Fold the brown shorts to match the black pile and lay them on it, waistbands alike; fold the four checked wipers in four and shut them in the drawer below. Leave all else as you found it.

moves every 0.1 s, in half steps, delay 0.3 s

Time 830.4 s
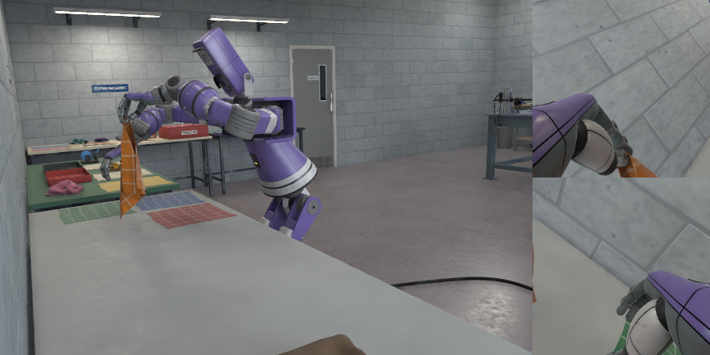C511 R347574677496599490419491442051t515514625i521580625m504580625r487580621e381515770 L376516633442581502581558498000t513457624i521450625m503452626r487453622e481520591

hold
hold
L499500502502496501500
L499500502506490501500
L500500504510486499500
L497502505511482497500
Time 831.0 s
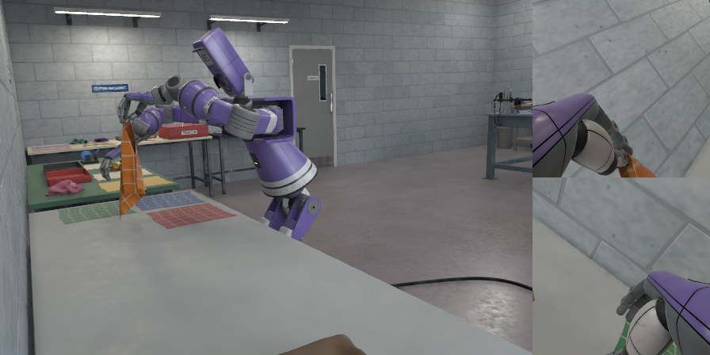C511 R347574677496599490419491442051t515514625i521580625m504580625r487580621e381515770 L376516633442581501581558500000t513457624i521450625m503452626r487453622e480521591

L497502505513480498500
L496500507513478498500
L497500505513478498500
L496500507513478498500
L496502507515476497500
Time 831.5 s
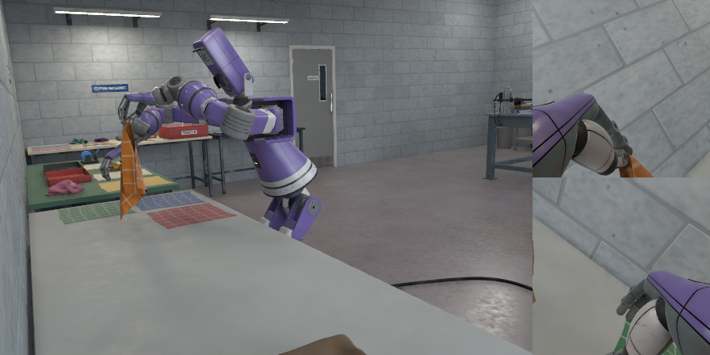C511 R347574677496599490419491442051t515514625i521580625m504580625r487580621e381515770 L375516634443582500580556520000t513457624i521450625m503453626r487453622e475521593

L496502507515476497500
L497500505513476498500
L497500505513476498500e474488513
L497502505514478496500
L496502507514478496500
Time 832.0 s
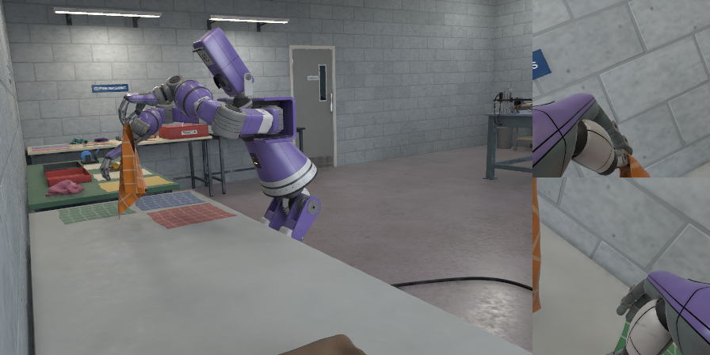C511 R347574677496599490419491442051t515514625i521580625m504580625r487580621e381515770 L374517635445583499574550544000t513457624i521450626m503453626r487453622e468520596

L496500507513476498500
L497500505513476498500
L497500505515476497500
L496502507515478497500
L496502507514478496500
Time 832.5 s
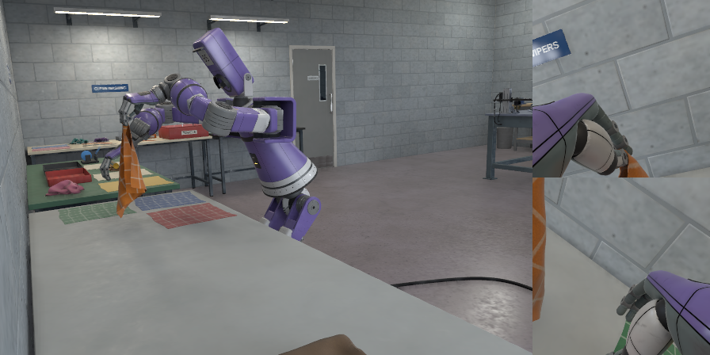C511 R347574677496599490419491442051t515514625i521580625m504580625r487580621e381515770 L373517637447585498563541565000t513457624i521450626m503453625r487453622e460517601

L497502505513478498500
L497500505513476498500e478488519
L496500507514476496500e483474518
L496500507514478496500e485468519
L497502505514476499500e487468518
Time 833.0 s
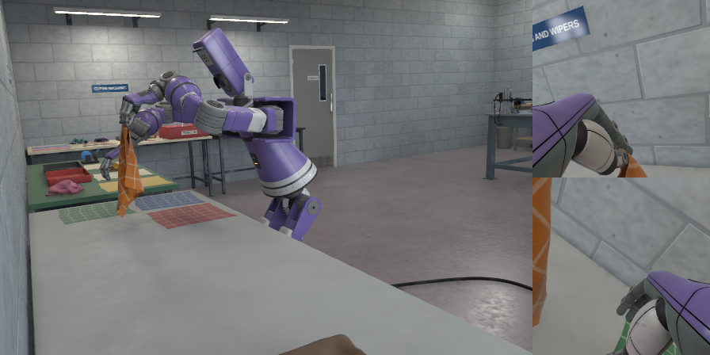C511 R347574677496599490419491442051t515514625i521580625m504580625r487580621e381515770 L373518638449586499548530582000t513456624i521450626m503454625r487453622e453515607

L497502505514476499500e488470516
Re499494497 L497500505515478497500e489466519
L497502505514478496500e488472521
L497500505514476496500e491470520
L496498507514476496500e489470524
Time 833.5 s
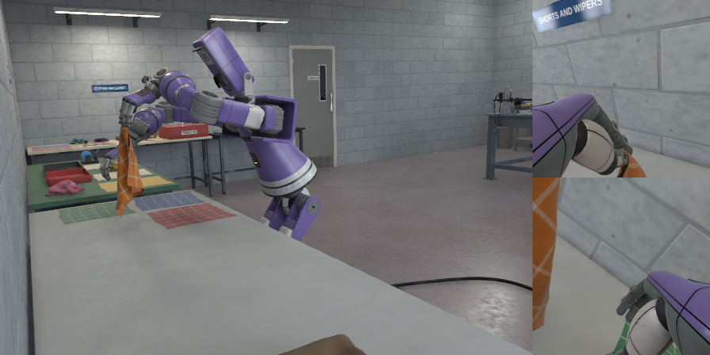C511 R347574677496599490419491442051t515514625i521580625m504580625r487580621e381514770 L372518640451587500530517594000t514456623i521449626m503454625r487453622e450507612

L496500507514478499500e494472519
L496504507514478499500e494474519
L497500505514476496500e492474523
L497502505514476496500e494474522
L497502505514478499500t506469483e495474520
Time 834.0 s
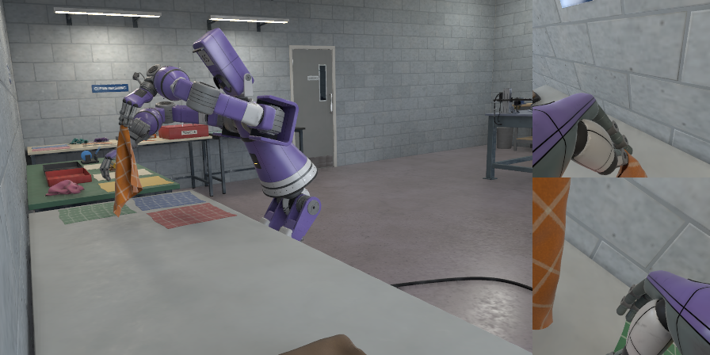C511 R347574677496599490419491442051t515514625i521580625m504580625r487580621e381514770 L371518642453588501509503600000t514456623i521449626m503454625r487453622e447499617

L497500505513480498500e495478520
L498500503513480498500e495478520
L498500503510484499500
L498498503507488499500e497486514
hold
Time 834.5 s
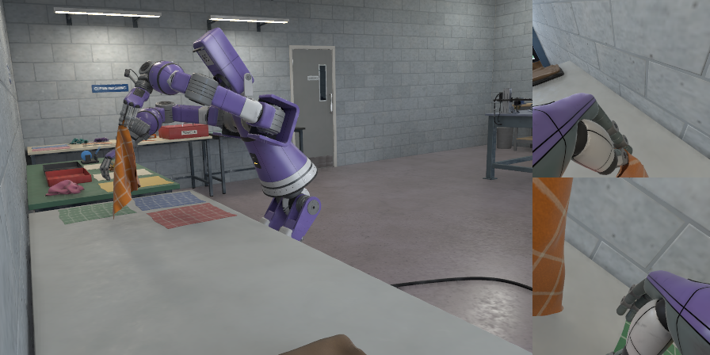C511 R347574677496599490419491442051t515514625i521580625m504580625r487580621e381514770 L370519643455589503488491599000t514455623i521449626m503454625r487453622e446493623

hold
hold
hold
hold
hold
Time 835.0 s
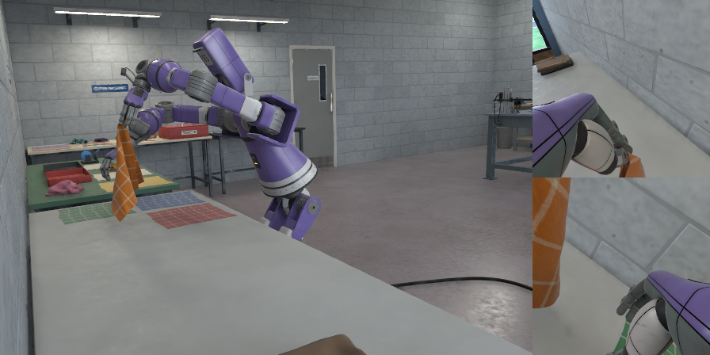C511 R347574677496599490419491442051t515514625i521580625m504580625r487580621e381514770 L370519644455589503483488598000t514456623i521449626m503454625r487453622e445491625

hold
hold
hold
hold
hold
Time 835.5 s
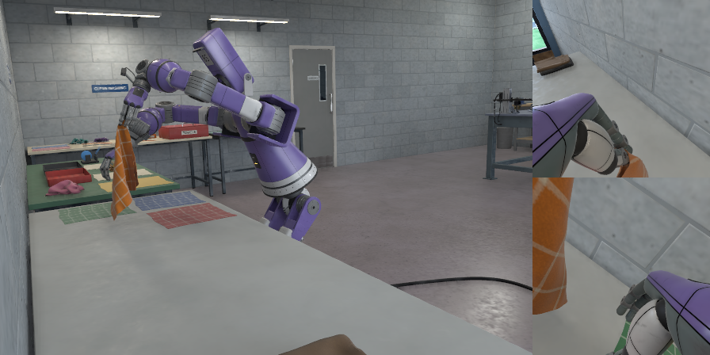C511 R347574677496599490419491442051t515514625i521580625m504580625r487580621e381514770 L370519644455589503483488598000t514456623i521449626m503454625r487453622e445491625

hold
hold
hold
hold
hold
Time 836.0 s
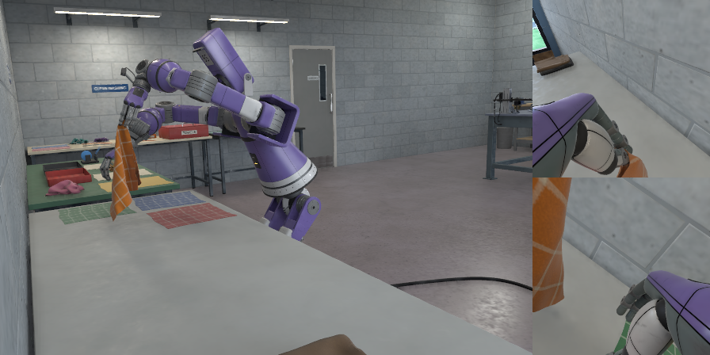C511 R347574677496599490419491442051t515514625i521580625m504580625r487580621e381514770 L370519644455589503483488598000t514456623i521449626m503454625r487453622e445491625

hold
hold
hold
hold
hold
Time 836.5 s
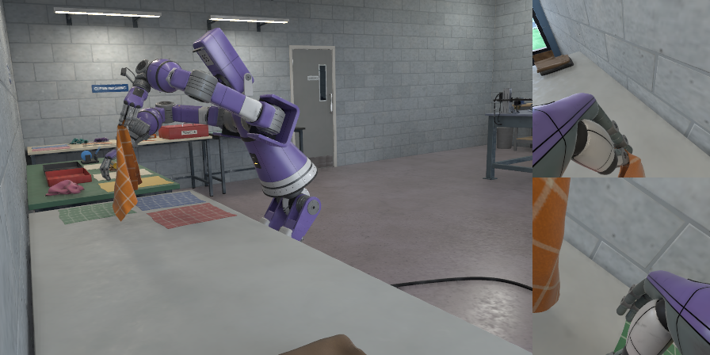C511 R347574677496599490419491442051t515514625i521580625m504580625r487580621e381514770 L370519644455589503483488598000t514456623i521449626m503454625r487453622e445491625

hold
hold
hold
hold
hold
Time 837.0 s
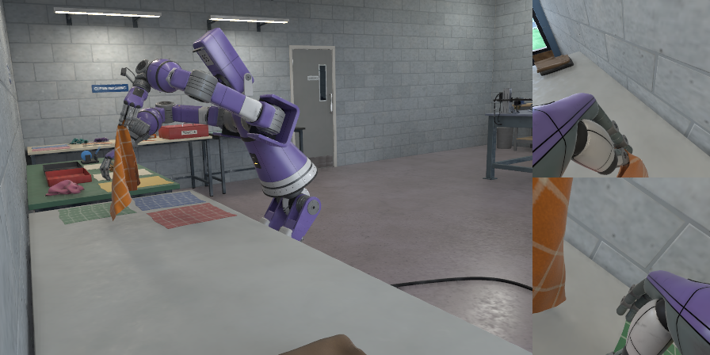C511 R347574677496599490419491442051t515514625i521580625m504580625r487580621e381514770 L370519644455589503483488598000t514456623i521449626m503454625r487453622e445491625

hold
hold
hold
hold
hold
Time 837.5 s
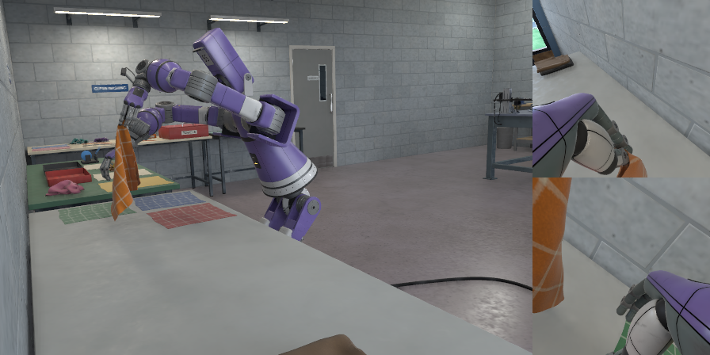C511 R347574677496599490419491442051t515514625i521580625m504580625r487580621e381514770 L370519644455589503483488598000t514456623i521449626m503454625r487453622e445491625

hold
hold
hold
hold
hold
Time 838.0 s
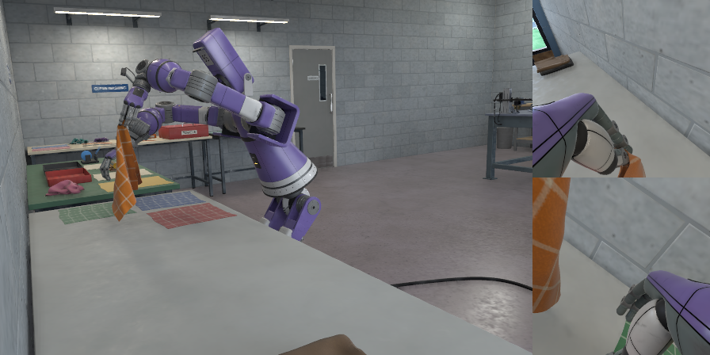C511 R347574677496599490419491442051t515514625i521580625m504580625r487580621e381514770 L370519644455589503483488598000t514456623i521449626m503454625r487453622e445491625

hold
hold
hold
hold
hold
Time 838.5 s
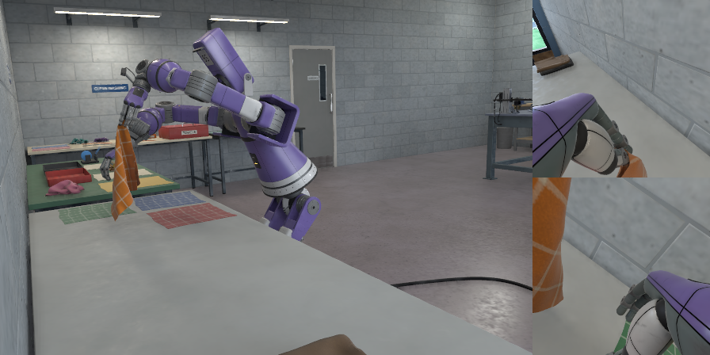C511 R347574677496599490419491442051t515514625i521580625m504580625r487580621e381514770 L370519644455589503483488598000t514456623i521449626m503454625r487453622e445491625

hold
hold
hold
hold
hold
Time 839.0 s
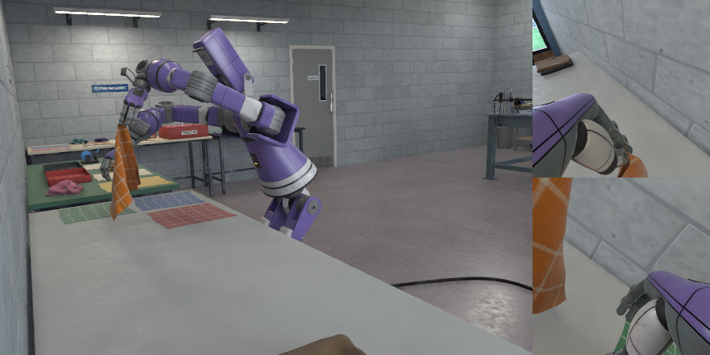C511 R347574677496599490419491442051t515514625i521580625m504580625r487580621e381514770 L370519644455589503483488598000t514456623i521449626m503454625r487453622e445491625

hold
hold
hold
hold
hold
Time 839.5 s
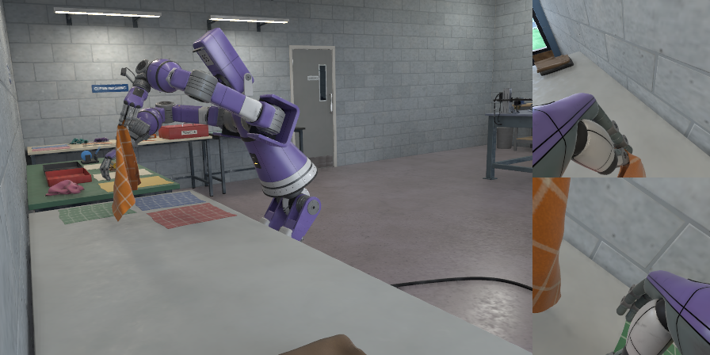C511 R347574677496599490419491442051t515514625i521580625m504580625r487580621e381514770 L370519644455589503483488598000t514456623i521449626m503454625r487453622e445491625

hold
hold
hold
hold
hold
hold
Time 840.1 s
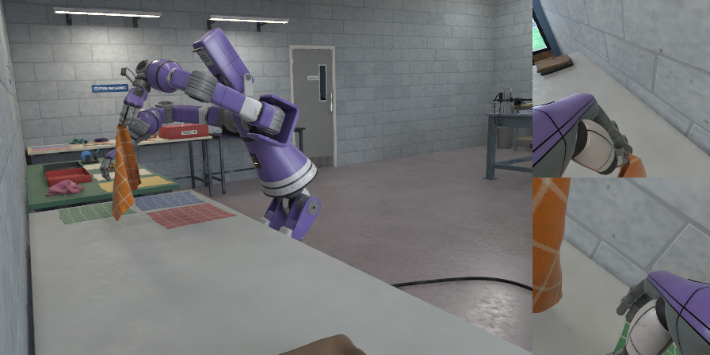C511 R347574677496599490419491442051t515514625i521580625m504580625r487580621e381514770 L370519644455589503483488598000t514456623i521449626m503454625r487453622e445491625

hold
hold
hold
hold
R505500503496504500500m500501500r500501500 L500500500503498499500e503492502
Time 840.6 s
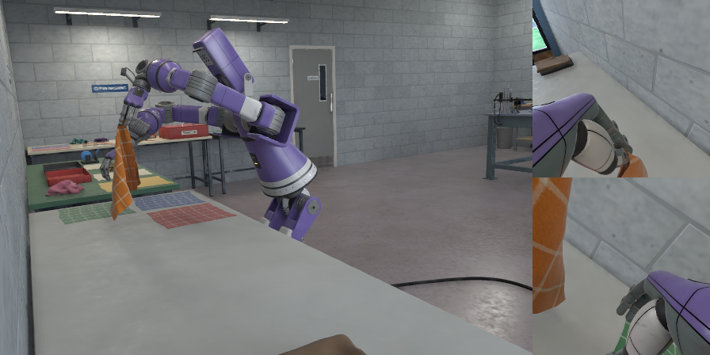C511 R347574677496599490419491442051t515514625i521580625m504580625r487580621e381514770 L370519644455589503483488598000t514456623i521449626m503454625r487453622e445491625

R510500506490508501500t500499500i500501500 L500500500503496499500e503486506
R516500509486512501500 L500500500503492499500e502488508
R522500510481516501500t500498500i500502500m500501500r500501500 L500498500504490500500
R525500509477518501500 L500500500504490500500e500490509
R527500509474518501500m500502500r500502500 L500500500504490500500
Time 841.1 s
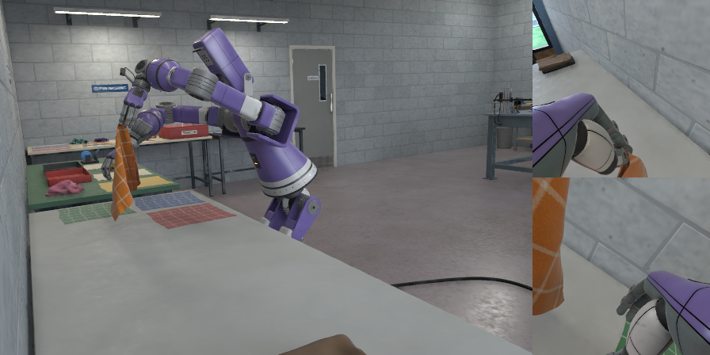C511 R349574678495599484416487447053t514513625i521581625m504581625r487581621e382516773 L370519644456590504480486597000t514456623i521449626m503454625r487453622e446489626

R526500510476520502500 L500500500505490498500e501488510
R526502510476520502500t501499500i500501500 L500500500505490498500
R526502508476518502500 L500498500504490500500e502490508
R526502508477518501500t500498500i500502500m500501500r500501500 L500500500504490500500
R527500509475520500500 L500498500504488500500
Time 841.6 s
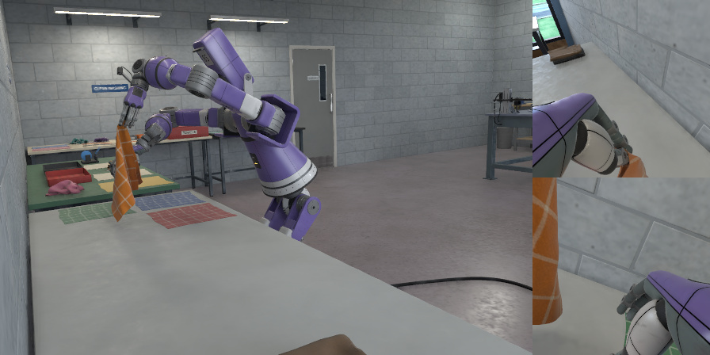C511 R356573680488592463409476468056t515512625i521582625m504583625r487583621e384522781 L370519644456590504470482594000t514455623i521449626m503454625r487453622e446487628

R527500509474520501500t500498500m500502500r500502500 L502500501505488498500
R527502506476520502500 L500500500505490498500e499492511
R528502504476520502500i500501500 L499502497504490500500
R526502503476520502500 L499500497504488500500
R526500503476518502500t500499500i500501500m501501500r500501500 L500502500505490498500m502508495
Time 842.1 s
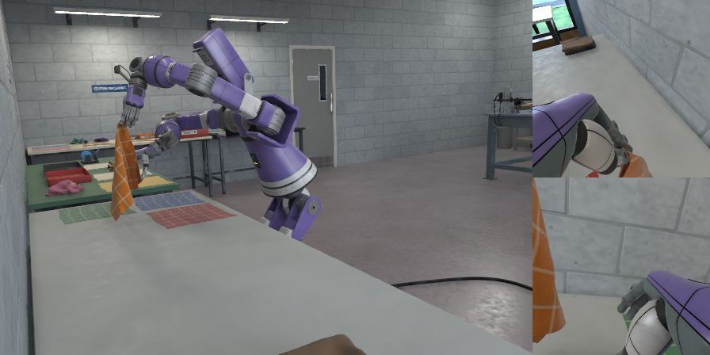C511 R363573682479581446405470492060t515509625i521584625m503584625r487585621e385530783 L370519644456590504461477589000t515455623i521448626m503455625r487453622e445485631

R528500504474518501500 L499500502505490498500e500496509
R526500503475520500500t500498500i500502500m500502500r500502500 L500502500504490500500
R527502497477520501500 L500500500504488500500
R527502492476520502500t500498500 L500500500505490498500
R528500491476520502500m500501500 L499500502507490499500
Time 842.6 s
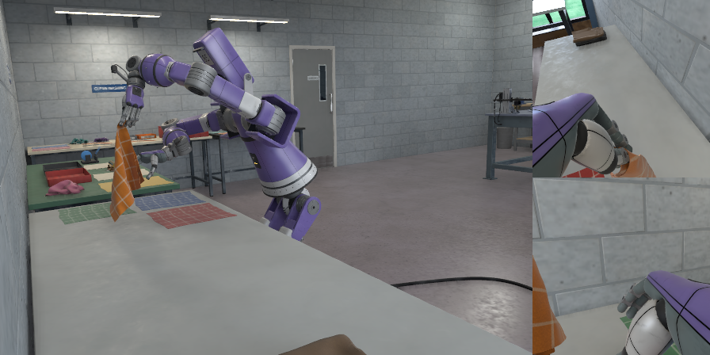C511 R370572682466566433406469517062t515508625i522586625m504586625r487586621e385538780 L370519644456590503453473584000t515454623i521448626m503455624r487453622e444485633

R530500487476520502500i499501500m500501500r500501500e504558452 L498500503506490501500e499498511
R532500484476518502500m500501500e512570450 L498500503504490500500
R533500482474520501500t500498500i500502500m500501500r500502500e519576446 L498498503504488500500e497492514
R531500478476520502500i500501500m500501500e525576443 L498498503504490500500
R534500473476518502500i500501500m500502500e545592445 L498498503505490498500
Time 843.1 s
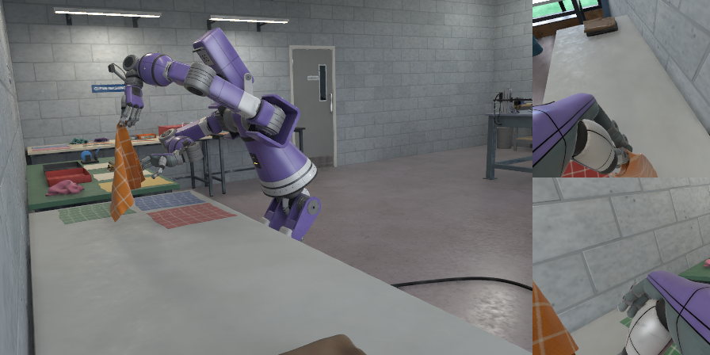C511 R378572679452549427412474540066t515506625i521587625m504587625r487588621e385553767 L370519644455589504444469577000t515454623i521447626m503455624r487453622e443485635

R535498471476518502500e569608452 L498500503505490498500
R535498471474520501500t500499500i500501500r500501500e583606450 L497500505504490500500e497496514
R535500471474520501500i500501500e585588447 L497500505504490500500
R535498467476520502500t500499500i500502500m500501500r500501500e581568442 L498498503504488500500
R533498466477518503500i500501500e574552443 L497500505505490498500
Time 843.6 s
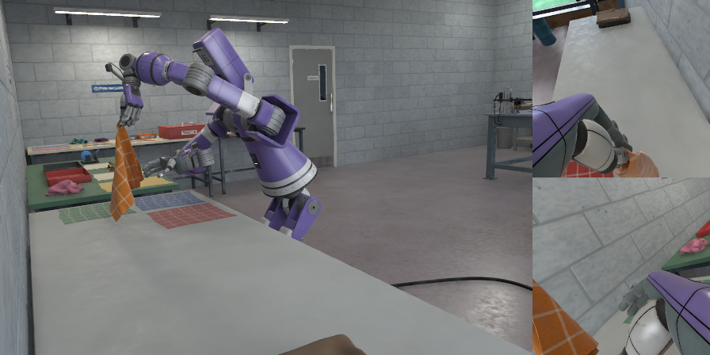C511 R386570672438531428422486560069t515505625i521589625m504589625r487589621e400578753 L369519645456590504437466570000t515454623i521447626m503455624r487453622e442484638

R530498471479516504500t500499500i500501500m500501500r500501500e563538449 L497500505505492498500
R525498475483514502500e550526457 L498500503504492500500
R517498482486510501500e534514469 L498498503502494501500
R510500490e520506486
hold
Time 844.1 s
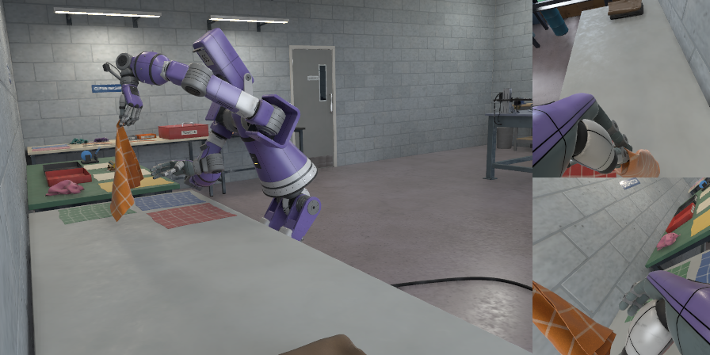C511 R394569665426516434433498574072t515504625i521590625m504590625r487591621e418592738 L368518647456590504431463562000t515453623i521447627m503455624r487453622e440485641

hold
hold
hold
hold
hold
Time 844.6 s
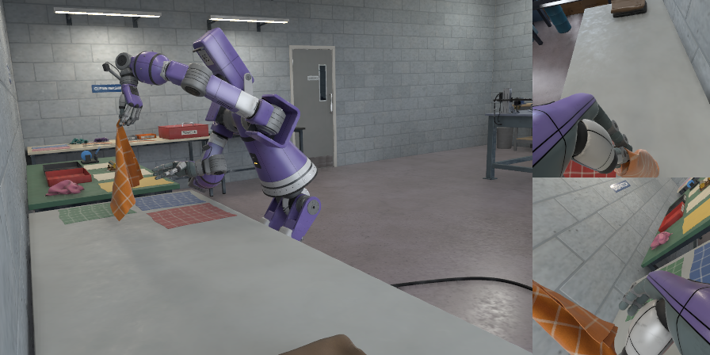C511 R395569664425514435435500576072t515503625i521591625m504590625r487591621e421592737 L368518647456590503430463561000t515453623i521447627m503455624r487453622e440485642

hold
hold
hold
hold
hold
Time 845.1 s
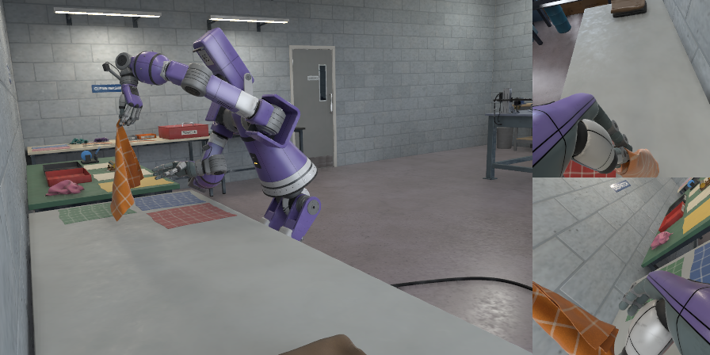C511 R395569664425514435435500576072t515503625i521591625m504590625r487591621e421592737 L368518647456590503430463562000t515453623i521447627m503455624r487453622e440485642

hold
hold
hold
hold
hold
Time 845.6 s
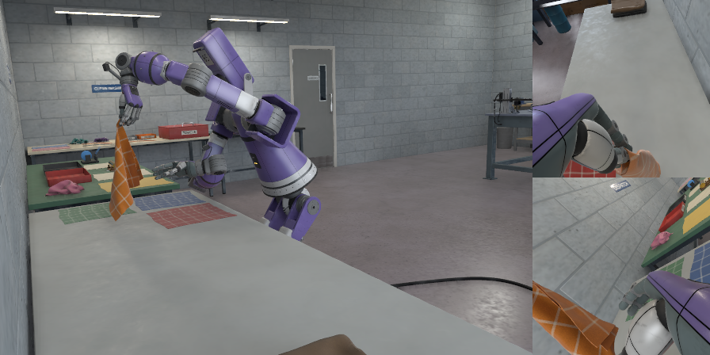C511 R395569664425514435435500576072t515503625i521591625m504590625r487591621e421592737 L368518647456590503430463561000t515453623i521447627m503455624r487453622e440485642

hold
hold
hold
hold
hold
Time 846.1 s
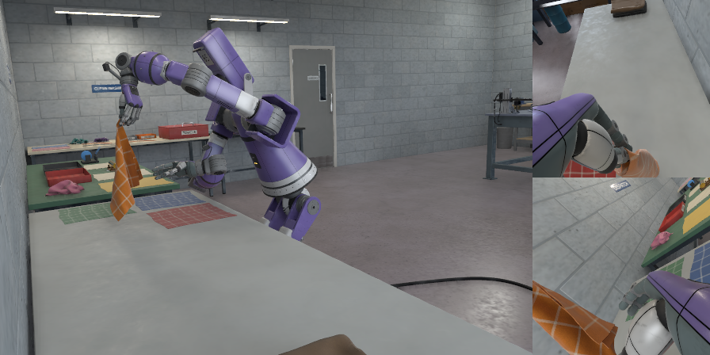C511 R395569664425514435435500576072t515503625i521591625m504590625r487591621e421592737 L368518647456590503430463561000t515453623i521447627m503455624r487453622e440485642

R493500496500502500500
R483500493500506500500t500502500i500498500m500499500r500499500e511506492
R475500488500508500500t500509500i500494500m500497500e522510489
R471500486499510502500t500502500i500497500r500497500e527510485
R467500486499512502500t500504500i500496500m500497500e526508482
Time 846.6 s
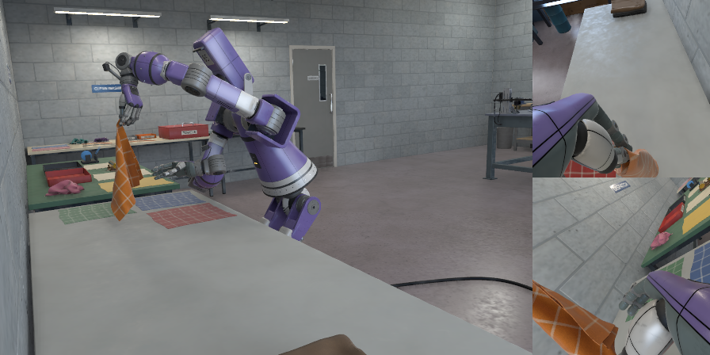C511 R393569663424514437436500577072t515504625i521590625m504590625r487591621e421593736 L368518647456590503430463561000t515453623i521447627m503455624r487453622e440485642

R462502486499512502500t500499499i500499500r500497500e526506478
R460502485499512502500t500502500i500498500e525504475
R462502486499514502500t500500499m500498500r500498500e523500472
R467502486498516503500t500504500i500497500r500498500
R468502487498516503500t500509500i500495500m500497500r500497500e490486469
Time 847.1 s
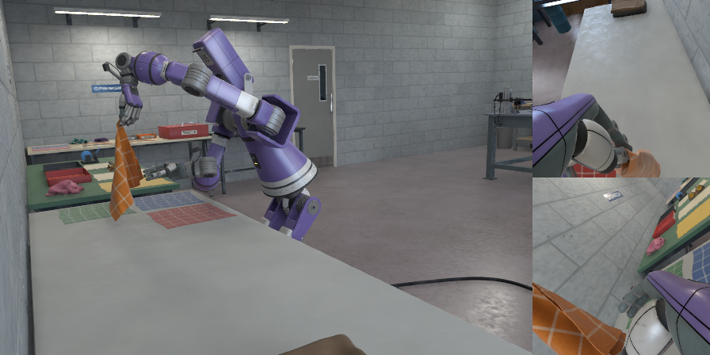C511 R384569659417512445445500583062t515509624i521585625m504587625r487587621e428595730 L368518647456590503430463562000t515453623i521447627m503455624r487453622e440485642

R474502490498514503500t500502500i500499500m500499500e477482476
R481502494496510503500t500498500m500498500e480484482
R490500497m500499500
hold
hold
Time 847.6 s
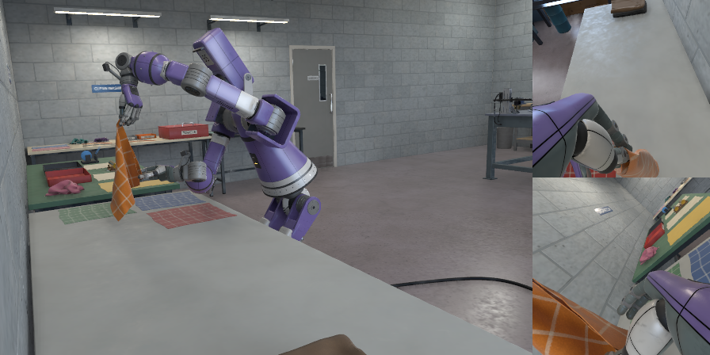C511 R375570656410509457456500590055t515513624i521582625m504584625r487584621e426591723 L368518647456590503430463562000t515453623i521447627m503455624r487453622e440485642

hold
hold
hold
hold
hold
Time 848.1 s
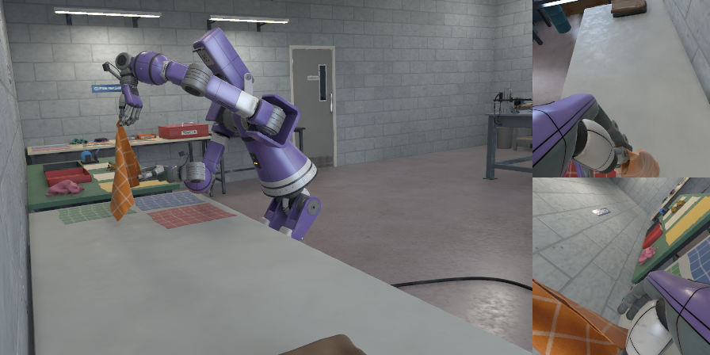C511 R375570656410509457457500590057t515511624i521582625m504583625r487584621e426591723 L368518647456590503430463562000t515453623i521447627m503455624r487453622e440485642

hold
hold
hold
R507498504503500499500
R512496507t500501500r500498500
R515496506t500505500i500497500m500499500
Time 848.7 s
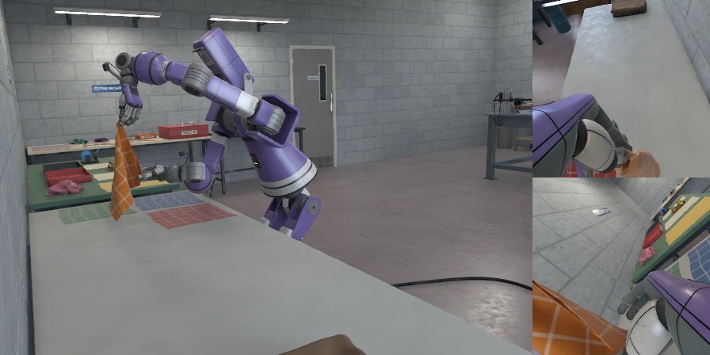C511 R375570656410509457457500590057t515511624i521582625m504583625r487584621e426591723 L368518647456590503430463561000t515453623i521447627m503455624r487453622e440485642

R513498505t500502500i500498500m500498500r500498500
R507500504t500504500i500497500r500497500
R503500502t501513498i500493499m500495499
Rt500501500i500499500m500499500
Rt500496500m500499500
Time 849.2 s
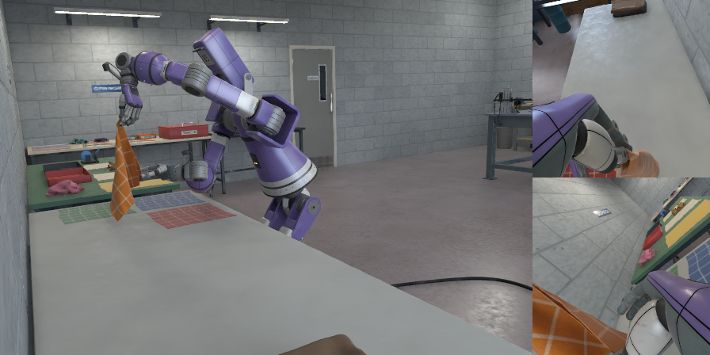C511 R378569658410509457456499590052t515514624i521580625m504582625r487582621e427592724 L368518647456590503430463561000t515453623i521447627m503455624r487453622e440485642

Rt499496501i500500501m500498501r500497500
Rt500503500i500498500m500499500r500494500
Rt501511499i500494499m500498499r500498500
Rt500500501i500499500m500498500
Rt500499500i500498500m500498500r500499500
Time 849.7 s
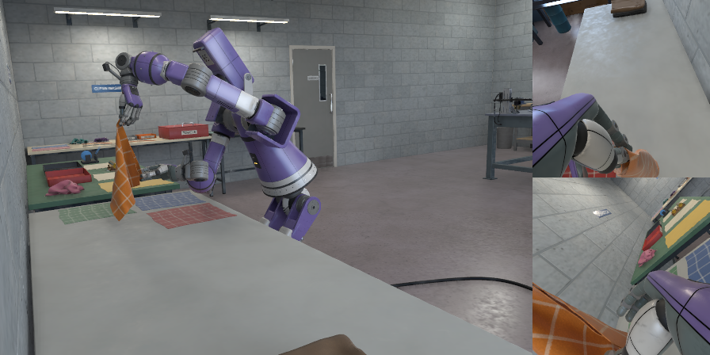C511 R378569658410509457456499590046t515517624i521578626m504578625r487578621e427592724 L368518647456590503430463562000t515453623i521447627m503455624r487453622e440485642

Rt499500500m500500501r500495500
Rt500509499i500496500m500499500r500495500
Rt500502500m500495500
Ri501500500m500498500
Rt501508498i500495499m500497499r500497500
